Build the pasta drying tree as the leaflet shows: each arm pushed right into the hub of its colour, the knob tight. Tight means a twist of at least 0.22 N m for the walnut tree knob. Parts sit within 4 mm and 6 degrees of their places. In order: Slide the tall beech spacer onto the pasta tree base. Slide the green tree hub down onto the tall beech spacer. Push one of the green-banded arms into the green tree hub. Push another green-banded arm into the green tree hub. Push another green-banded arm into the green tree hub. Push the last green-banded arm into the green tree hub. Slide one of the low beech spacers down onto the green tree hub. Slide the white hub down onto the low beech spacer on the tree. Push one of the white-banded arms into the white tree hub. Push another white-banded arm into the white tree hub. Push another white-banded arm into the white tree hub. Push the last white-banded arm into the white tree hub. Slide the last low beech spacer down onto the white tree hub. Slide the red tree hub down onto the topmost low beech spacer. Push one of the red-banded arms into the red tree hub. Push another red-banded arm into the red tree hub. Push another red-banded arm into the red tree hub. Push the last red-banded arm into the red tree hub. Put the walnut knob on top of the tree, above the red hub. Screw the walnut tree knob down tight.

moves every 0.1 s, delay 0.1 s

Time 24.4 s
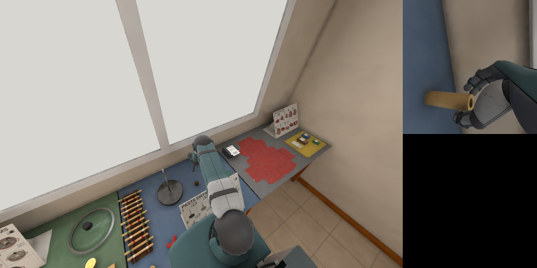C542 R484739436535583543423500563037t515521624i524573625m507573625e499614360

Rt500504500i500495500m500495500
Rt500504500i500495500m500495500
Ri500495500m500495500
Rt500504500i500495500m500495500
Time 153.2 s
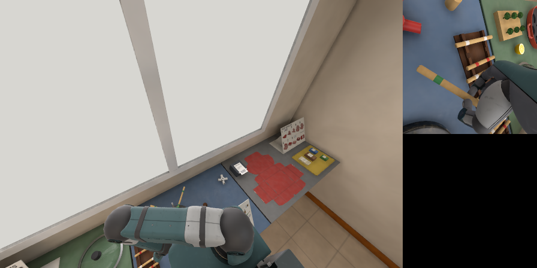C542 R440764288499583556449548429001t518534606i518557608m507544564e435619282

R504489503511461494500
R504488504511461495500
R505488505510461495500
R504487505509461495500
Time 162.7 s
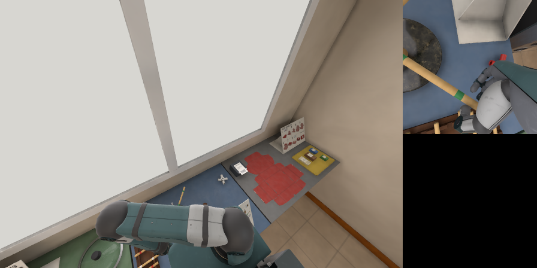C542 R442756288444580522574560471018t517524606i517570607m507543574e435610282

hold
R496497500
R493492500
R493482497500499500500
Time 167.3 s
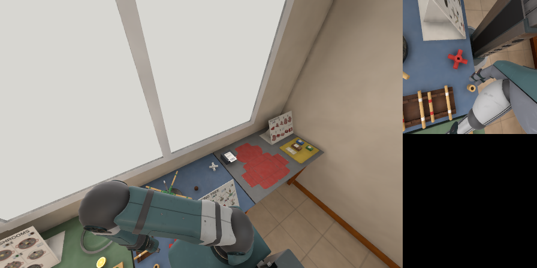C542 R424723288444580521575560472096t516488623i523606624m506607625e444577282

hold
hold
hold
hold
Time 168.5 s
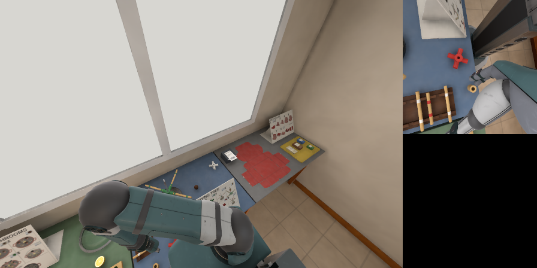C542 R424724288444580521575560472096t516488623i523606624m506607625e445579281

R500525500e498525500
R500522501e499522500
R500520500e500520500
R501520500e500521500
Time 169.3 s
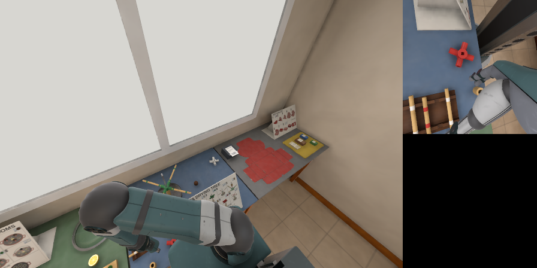C542 R424725288444580521575560472096t516488623i523606624m506607625e444580281

R500521500e500521500
R500521500e500521500
R500522500e500522500
R500521500e501521500
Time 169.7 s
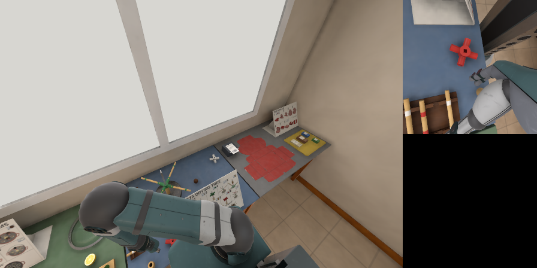C542 R424725288444580521575560472096t516488623i523606624m506607625e444580281

R500517500e503517500
R501511500e503512500
R501505500
hold
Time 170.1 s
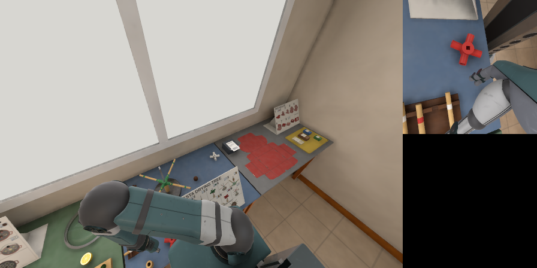C542 R425723288444580521575560472096t516488623i523606624m506607625e445577281

hold
R506493508500512499500t499516501i500488501m500488500
R514485515500525497500
R519479521500535496500t500513500i500488500m500488500
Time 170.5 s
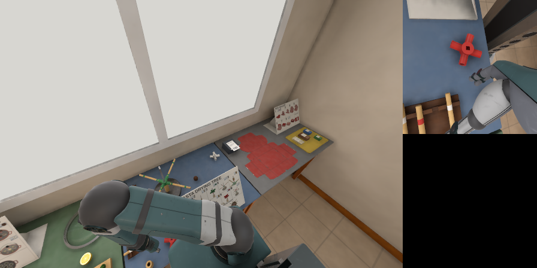C542 R426722290447580527572559464087t515497625i523598626m506600625e447574283

R520479523501539496500t500511500i501490500m500488500
R519479524501540496500t500514500i501489500m500488500
R520480525501540496500t500507500i500489500m500488500
R519480525502540496500t500504500i500491500m500490500
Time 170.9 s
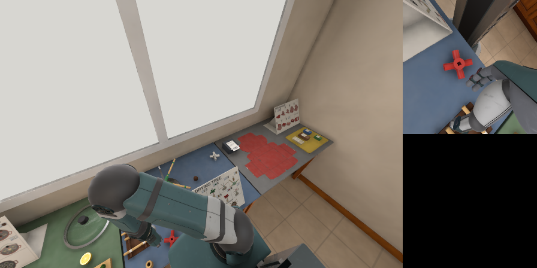C542 R436713300474582550546557431056t515513624i524584626m506585625e453567290

R519482525502540496500t500503500i500495500m500495500
R518483525502540496500i500497500m500497500
R518484525502540495500t500499500m500499500
R518485525502540495500t500503500i500497500m500497500
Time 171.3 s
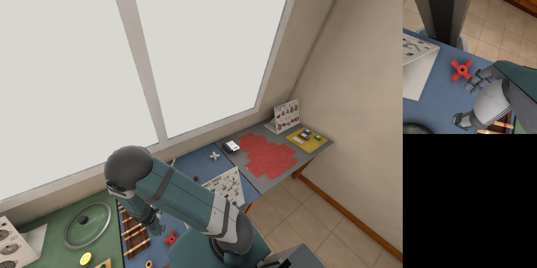C542 R445705311510581557504557418046t515516624i524577626m506577625e459561299

R518486525502540495500t500499500i500499500m501500500
R518488525502540495500t500505500i500498500m500498500
R517489526503540495500t500501500i500501500m500501500
R517490526503540495500
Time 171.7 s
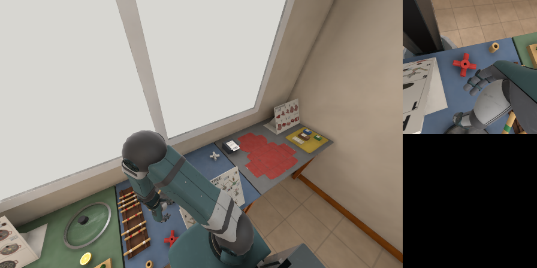C542 R454700322546578543463561430043t515518624i524575626m506576625e466559308

R518490525502540494500m500501500
R519492525502540494500
R519493525502540494500
R520494525502540493500
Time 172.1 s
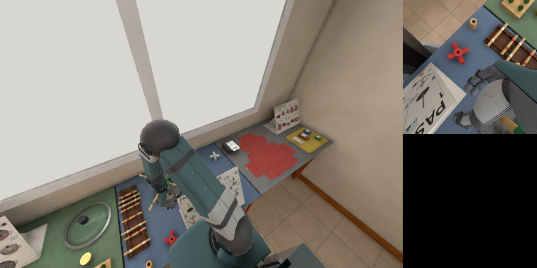C542 R463696332569572512436567462044t515518624i524576626m506577625e474559318

R520495525502539493500
R521496525502539493500
R522497524501539492500
R523498524501539492500
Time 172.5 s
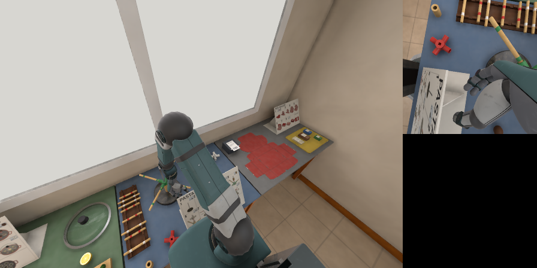C542 R473693341571565472433574502044t515518624i524576626m506577625e482560328

R524499524501539491500
R524500523501539491500
R525501522500538490500
R526502521500538490500
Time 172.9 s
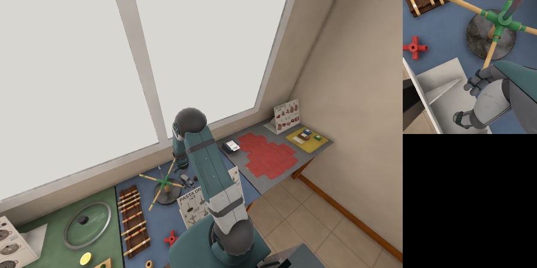C542 R483693350553557437454582535044t515518624i524576626m506577625e492563337

R527503521499539489500
R527504521499539489500
R528506520499538488500
R529507519498538488500
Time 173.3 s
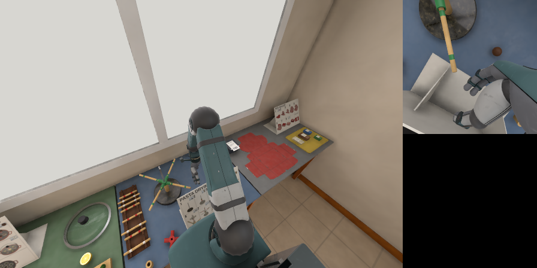C542 R494694358518550415492587549044t515518624i524576626m506577625e504568345

R530508518497537487500
R530508517497537487500
R531509516496537486500
R532511515495537486500
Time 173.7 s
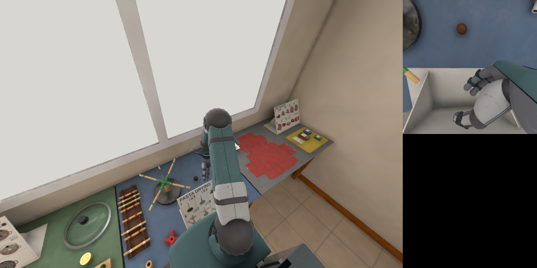C542 R506697365479546414533586538044t515518624i524576626m506577625e516574350

R532512514495536485500
R533513514494536485500
R533514513493536484500
R534516511492536483500
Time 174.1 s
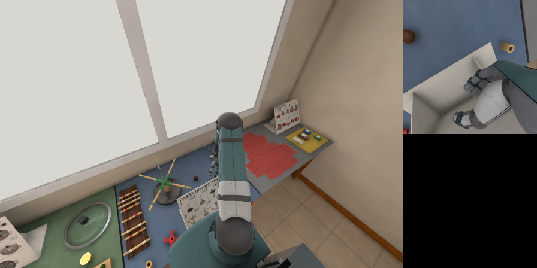C542 R518701371450547427560579510044t515518624i524576626m506577625e525580353

R534517510492535483500
R535518510491534483500
R536518509490534482500
R536519508489534481500
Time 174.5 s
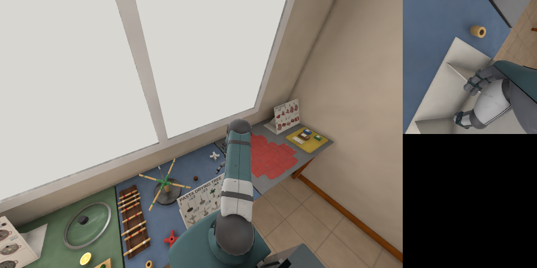C542 R534709377429555455571559460044t515518624i524576626m506577625e540592356

R536520507488533481500
R537521506487533481500
R539522505486532480500
R539522505486532480500
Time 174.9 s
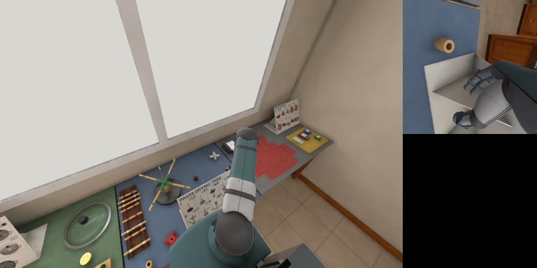C542 R550718380430568479554530421044t515518624i524576626m506577625e551607356

R538522504486530480500
R531518502488524484500
R522514501491517489500
R511508501495509493500
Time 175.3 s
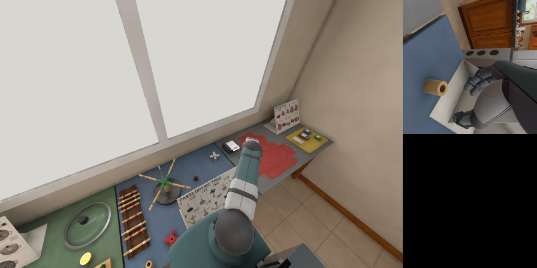C542 R565727382442581489523503403044t515518624i524576626m506577625e557624354

hold
R500500500
hold
R500501500
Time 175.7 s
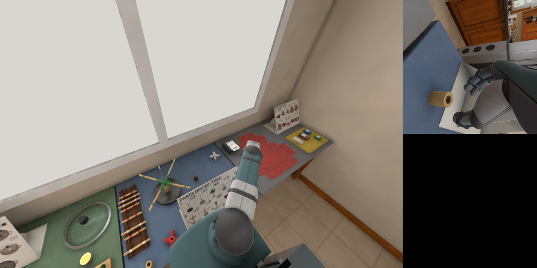C542 R567728382445583490518500402044t515518624i524576626m506577625e558626353

R499509500
R498518500
R499522499
R499522499
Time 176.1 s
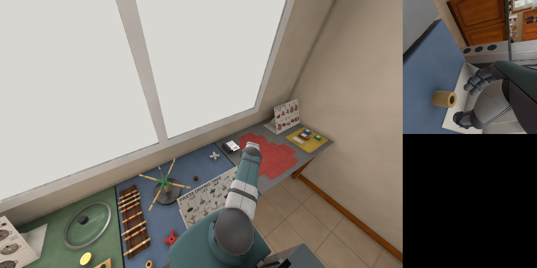C542 R567733382445583490518500402044t515518624i524576626m506577625e557633353

R500519499
R500516500
R501509500501500500500
R500503500
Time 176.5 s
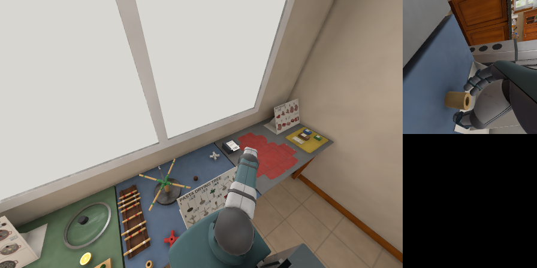C542 R567740382445583489518500402044t515518624i524576626m506577625e556641351

hold
Rt500505500i500494500m500495500
hold
Rt500505500i500494500m500495500
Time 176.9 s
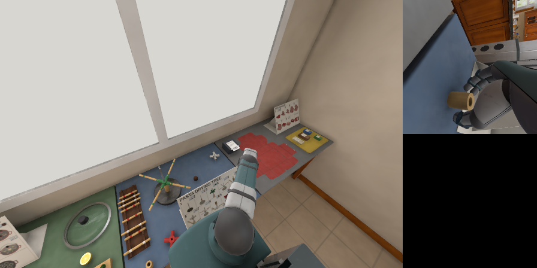C542 R567740382445583490519500402039t515520624i524573626m506574625e556640351

Rt500504500i500494500m500495500
R500500500t500504500i500494500m500495500
Rt500504500i500494500m500495500
Rt500505500i500494500m500495500
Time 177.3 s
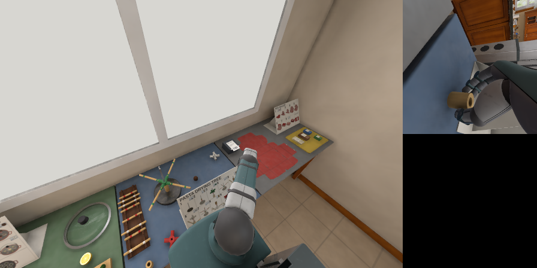C542 R567740382445583490518500402027t515524625i524566626m506568625e556641351

Rt500500499i500499500m500495500
Rm500495500
Rm500495500
Rt500506499i499495498m500499499
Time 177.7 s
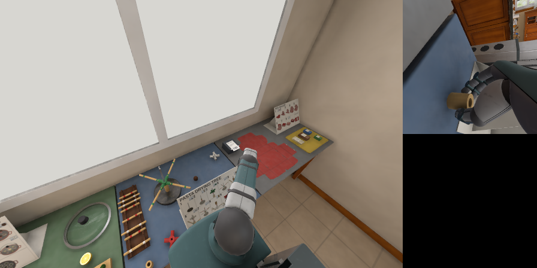C542 R567740382445583490518500402025t515523624i524565626m506562626e556641351

Rt501513498i499492498m500498498
Rt501519496i499490497m500495497
R500498500
R499488500501499501500
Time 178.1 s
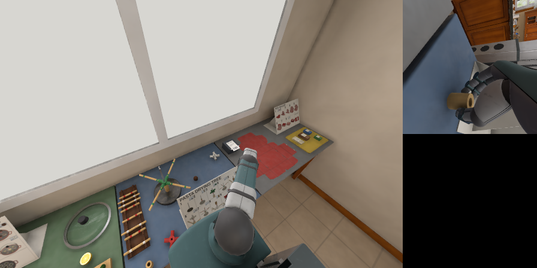C542 R567740382445583490518500402022t514526624i524563626m506562625e556641351

R495477500503497502500i498490497m499494497
R484472501508489505500t503516496
R472472500514481509500
R463473499518474512500
